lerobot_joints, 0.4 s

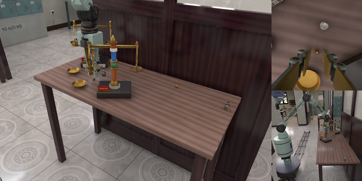R joints -5 43 97 0 40 13, 843 67 814, 1 0 -100, -15 -99 0, 34. Torso joints 11. Base. Camera -106 -638 1365, 79 35 -50, 42 -91 2
{"j1.pos": -4.7, "j2.pos": 43.0, "j3.pos": 96.9, "j4.pos": 0.1, "j5.pos": 39.7, "j6.pos": 13.4, "grip.pos": 19, "t1.pos": 11.2, "forward.pos": 0.0, "left.pos": 0.0, "turn_left.pos": 0.0}

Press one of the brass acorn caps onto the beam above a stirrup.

{"j1.pos": -4.6, "j2.pos": 44.7, "j3.pos": 97.6, "j4.pos": 0.1, "j5.pos": 37.4, "j6.pos": 13.3, "grip.pos": 19, "t1.pos": 11.2, "forward.pos": -0.1, "left.pos": 0.0, "turn_left.pos": 0.0}
